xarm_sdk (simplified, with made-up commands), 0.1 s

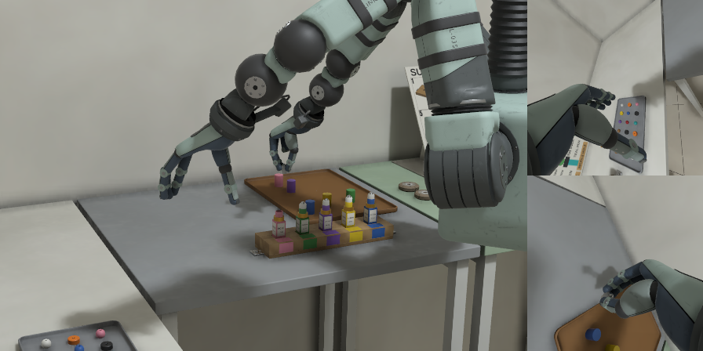R 539 -312 926, 0 0 -100, 96 -29 0, 6, tips 13 28 104, 20 45 105, 5 48 105, -8 36 47. L 433 288 1053, 0 0 -100, -100 0 0, 81, tips 13 10 103, 18 -89 104, 3 -89 105, -11 -90 102. Base. Camera -109 1373 1444, 36 -89 -29, -92 -38 0
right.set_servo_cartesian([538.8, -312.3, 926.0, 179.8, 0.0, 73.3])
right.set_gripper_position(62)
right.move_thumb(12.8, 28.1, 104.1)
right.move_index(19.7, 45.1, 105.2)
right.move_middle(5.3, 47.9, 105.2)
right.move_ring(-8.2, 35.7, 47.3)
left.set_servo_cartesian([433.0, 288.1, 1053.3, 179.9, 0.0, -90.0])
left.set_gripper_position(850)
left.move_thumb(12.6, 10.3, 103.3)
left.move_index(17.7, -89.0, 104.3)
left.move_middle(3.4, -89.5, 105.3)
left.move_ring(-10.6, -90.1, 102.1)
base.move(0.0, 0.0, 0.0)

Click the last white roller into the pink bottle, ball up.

right.set_servo_cartesian([520.3, -259.0, 927.2, 180.2, 0.2, 77.3])
right.set_gripper_position(0)
right.move_thumb(13.7, 38.0, 101.1)
right.move_index(18.7, 41.1, 104.2)
right.move_middle(4.7, 41.4, 102.5)
right.move_ring(-8.2, 35.8, 47.3)
base.move(0.0, 0.1, 0.0)
